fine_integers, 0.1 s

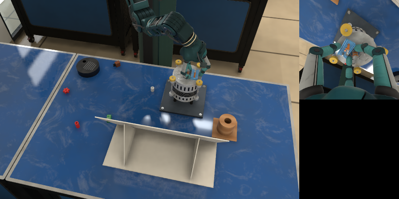R 51 536 174, -6 5 -100, 71 -70 -8, 39, tips 0 -33 153, 22 12 150, -22 13 150. Base. Camera 614 1116 981, -33 -53 -78, -84 54 -1
5133,53612,17380,-28333,-11859,558,3896,0,-3337,15271,2156,1245,14989,-2172,1254,15010,0,0,0

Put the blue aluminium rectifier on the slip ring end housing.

5138,53601,17328,-28341,-11863,561,4602,0,-3174,15267,2698,1569,15211,-2731,1588,15233,-1,0,3
